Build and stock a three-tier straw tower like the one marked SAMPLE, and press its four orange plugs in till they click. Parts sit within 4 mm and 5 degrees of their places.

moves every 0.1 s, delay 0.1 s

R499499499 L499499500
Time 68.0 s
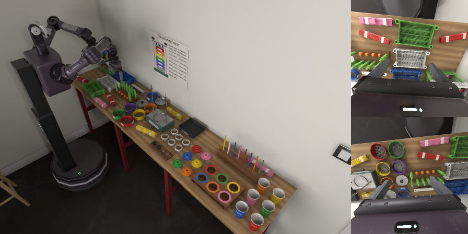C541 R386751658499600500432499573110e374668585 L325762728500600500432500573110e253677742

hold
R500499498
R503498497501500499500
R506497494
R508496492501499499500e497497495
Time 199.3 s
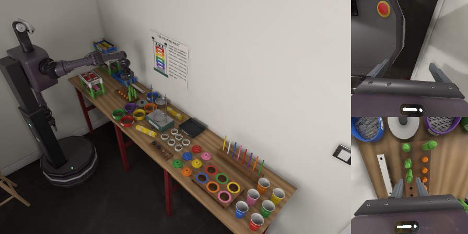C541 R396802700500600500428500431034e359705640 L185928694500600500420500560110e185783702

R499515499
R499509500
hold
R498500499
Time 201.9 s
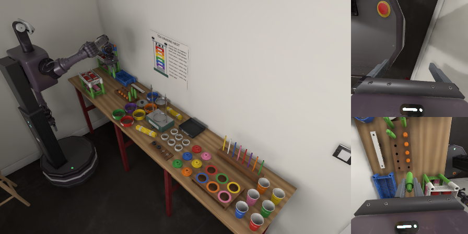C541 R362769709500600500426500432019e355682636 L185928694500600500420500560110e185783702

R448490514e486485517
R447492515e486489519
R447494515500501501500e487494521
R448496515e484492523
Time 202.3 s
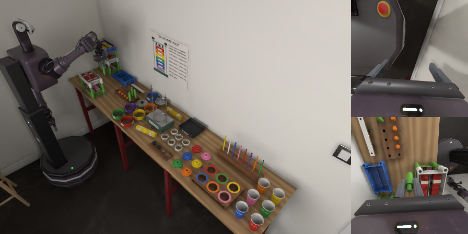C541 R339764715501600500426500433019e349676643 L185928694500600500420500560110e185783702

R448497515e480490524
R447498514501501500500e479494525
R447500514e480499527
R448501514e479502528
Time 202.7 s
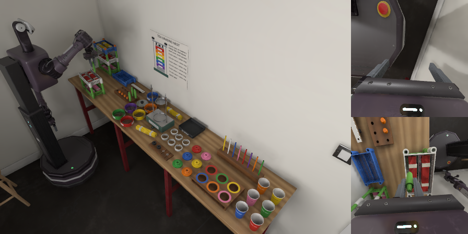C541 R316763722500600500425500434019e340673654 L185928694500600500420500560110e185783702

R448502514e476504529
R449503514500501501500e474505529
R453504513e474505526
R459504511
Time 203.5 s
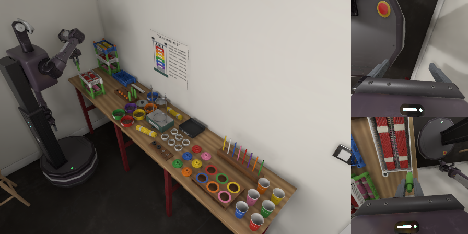C541 R279766732500600500423500436019e321676673 L185928694500600500420500560110e185783702

R500504499
R500501498
hold
hold
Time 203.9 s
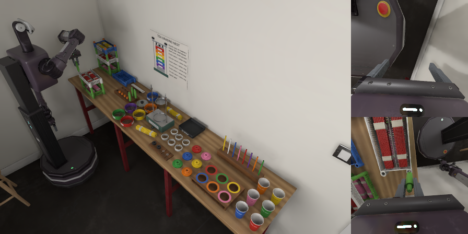C541 R278768733500600500423500436019e320677674 L185928694500600500420500560110e185783702

hold
hold
R501499498
R502500498
hold
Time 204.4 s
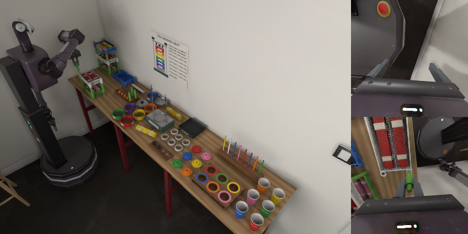C541 R278768733500600500423500436019e321677674 L185928694500600500420500560110e185783702

R501499498
hold
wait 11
R499503499
R499507500
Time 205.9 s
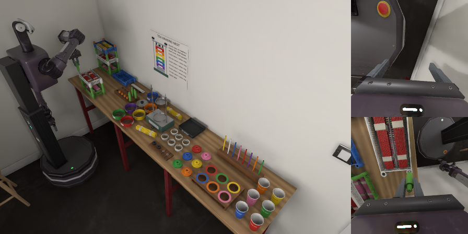C541 R278768733500600500423500436019e321677674 L185928694500600500420500560110e185783702

R500509500
R500508499
R500508498
R500508498
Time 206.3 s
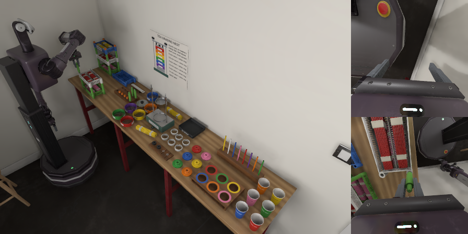C541 R278772733500600500423500436019e321679675 L185928694500600500420500560110e185783702

R500507498
R500506499
hold
hold
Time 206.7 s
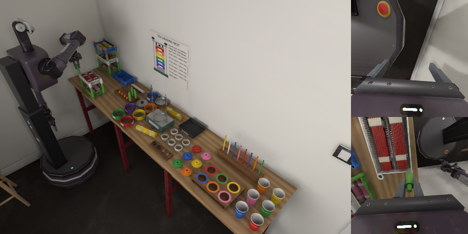C541 R278776733500600500423500436019e321681676 L185928694500600500420500560110e185783702

hold
R500500498500500500510
hold
hold
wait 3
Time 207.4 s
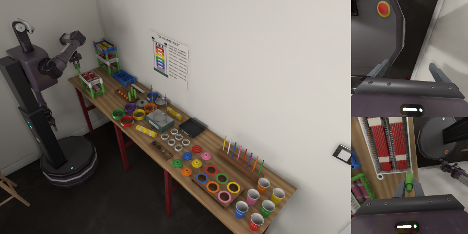C541 R278776733500600500423500436028e321681676 L185928694500600500420500560110e185783702

R500494499
R500487499
R503476498e499486493
R509465495e501479487
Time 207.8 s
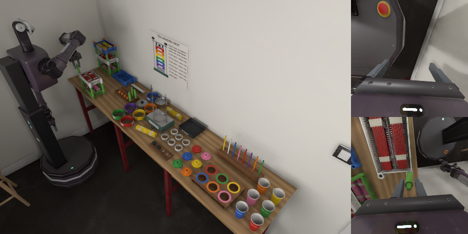C541 R278773733500600500423500436029e321680676 L185928694500600500420500560110e185783702

R520464491500499500505e506475480
R534471487e512476474
R545482483e520484472
R550492482e525493473
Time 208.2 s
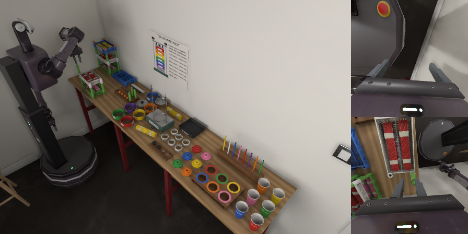C541 R286759730500600500424500435031e324670667 L185928694500600500420500560110e185783702

R550500482e525498475
R549505482500499500500e523501476
R549508482e521504477
R549510482e522509479
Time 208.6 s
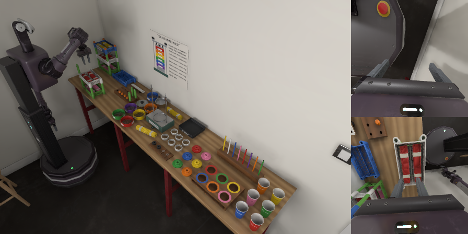C541 R308759723500600500424500435034e336668655 L185928694500600500420500560110e185783702

R549511482e521511480
R549513482
R548514482500499500500
R547515482
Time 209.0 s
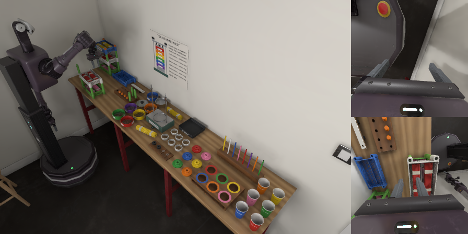C541 R330764716500600500424500435034e345672645 L185928694500600500420500560110e184783703

R547516483
R547517483
R547517483500499499500e513516489
R547518483e513519490
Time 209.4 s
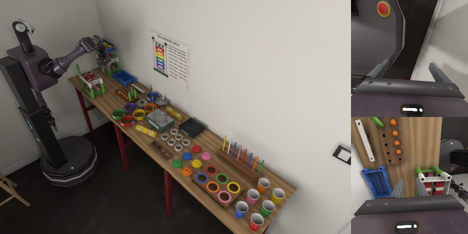C541 R351771709499600500425500434034e351677637 L185928694500600500420500560110e184783703

R546518483e511519492
R546519483e510521494
R546519483500499499500e509521497
R546519484e508522499
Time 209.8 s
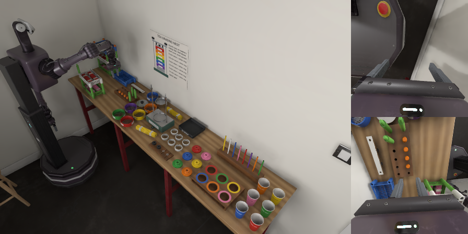C541 R372779702500600500426500433034e357685633 L185928694500600500420500560110e185783703

R544519484e506520503
R542519484500500500500e505522505
R537517486e503519509
R531514489e501515509
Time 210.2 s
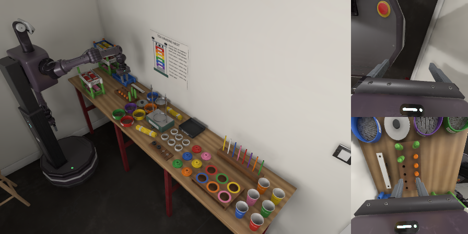C541 R392788696500600500426500432034e360694633 L185928694500600500420500560110e185783702

R522509493e501515507
R513506495e501513505
R506503496
R502500498
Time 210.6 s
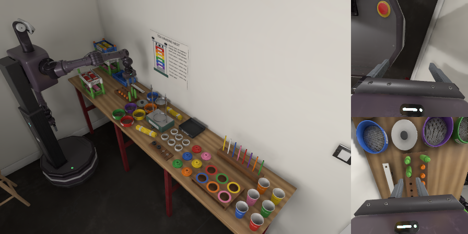C541 R403794692499600500426500432034e360701635 L185928694500600500420500560110e185783702

hold
hold
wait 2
R498499500
R497499501
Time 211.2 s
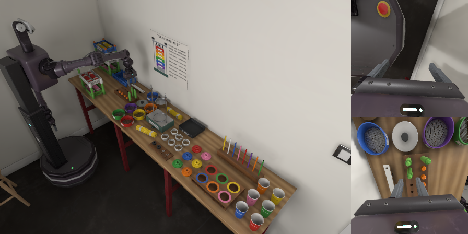C541 R404794692500600500426500432034e360701635 L185928694500600500420500560110e185783702

hold
hold
R498499499
hold
R499501499500499500500
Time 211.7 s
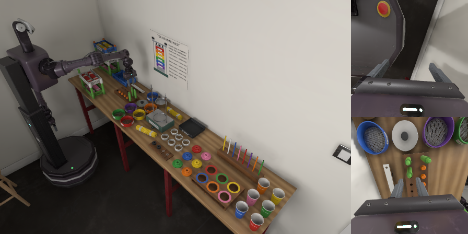C541 R403794692500600500426500432034e360701635 L185928694500600500420500560110e185783702

R500507498
R500515497500499500500
R499522498
R499525499
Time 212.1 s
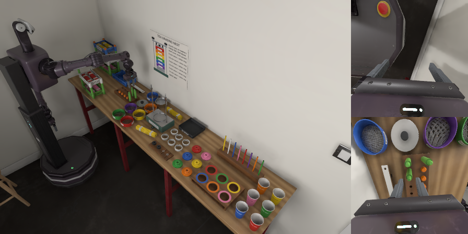C541 R404799692500600500427500431034e361703636 L185928694500600500420500560110e185783702

R499524499e500519506
R499520500
R499513499
R498507500
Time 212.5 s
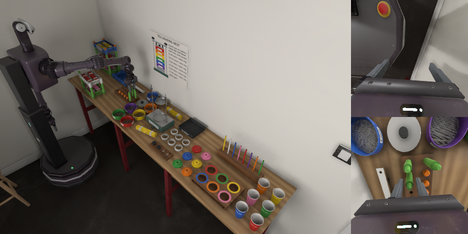C541 R404809692499600500427500431034e361710637 L185928694500600500420500560110e185783702

R498502500
hold
R499499499500500499466
R499499499
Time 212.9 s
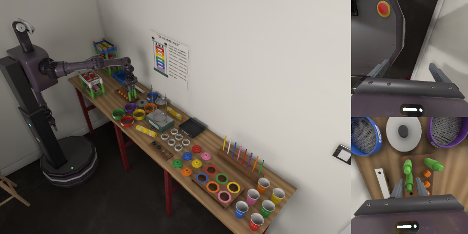C541 R404810692500600500427500431034e360711638 L185928694500600500420500560110e185783702

hold
hold
hold
hold
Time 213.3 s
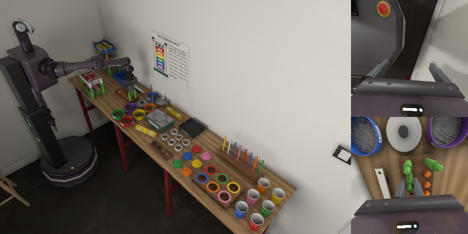C541 R404810692500600500427500431019e361711638 L185928694500600500420500560110e185783702

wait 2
R499490499
R498479500
R495466502
R490458503
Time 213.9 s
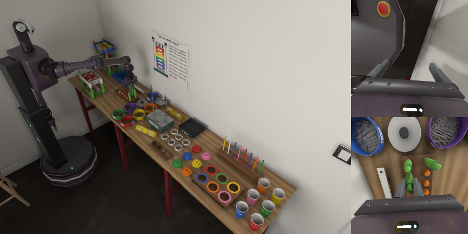C541 R404806692501600500427501431019e361708636 L185928694500600500420500560110e185783702

R480455509
R470457515
R463463520e495479505
R458469523e493478510
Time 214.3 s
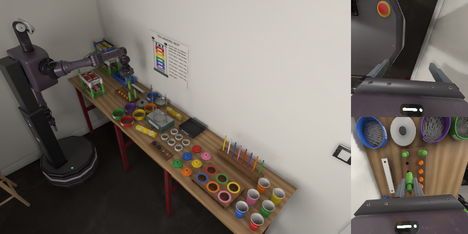C541 R396788696501600500427501431019e361699633 L185928694500600500420500560110e185783702

R455475524500501501500e492479513
R453478525e491481515
R453482525500501500500e490485518
R452484526500501500500e487483521
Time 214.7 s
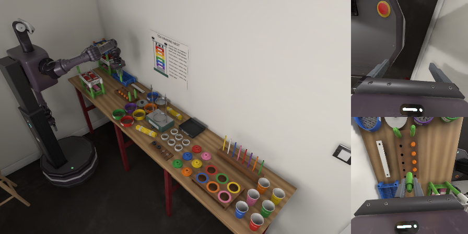C541 R377776707500600500427500432019e358690636 L185928694500600500420500560110e185783702

R451486526e486485523
R451488526500501500500e484486525
R451490526e481487528
R451491526500501501500e481492527
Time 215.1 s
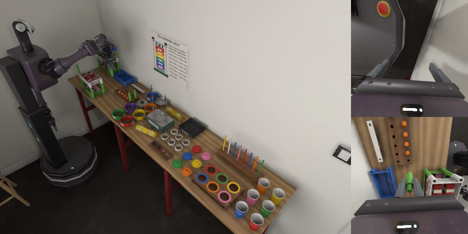C541 R356770718501600500426500433019e351683645 L185928694500600500420500560110e185783702

R451492527e481496528
R451493527e476492529
R451494526501501500500e473492529
R452495526e473498529
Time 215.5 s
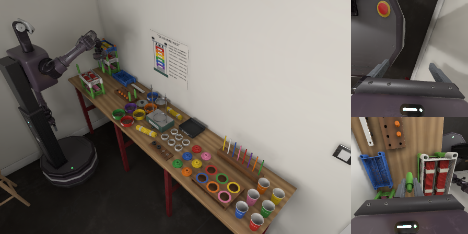C541 R334767730500600499425499434019e342679657 L185928694500600500420500560110e185783702

R451496526e471503531
R452498526500501500500e466501530
R456499524e464499526
R461499521e468501522
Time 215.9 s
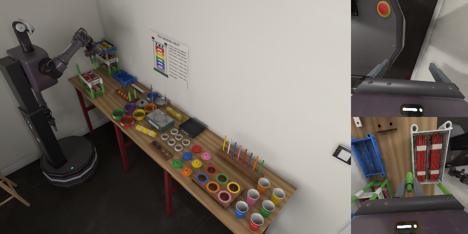C541 R313766741500600499424500435019e329678670 L185928694500600500420500560110e185783702

R470500515e476505517
R479502510e483506512
R490505504e491506507
R497506501
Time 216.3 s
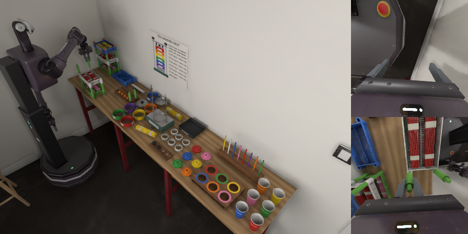C541 R298766749500600499424500435019e317679677 L185928694500600500420500560110e185783702

hold
hold
R500499498500501500500
hold
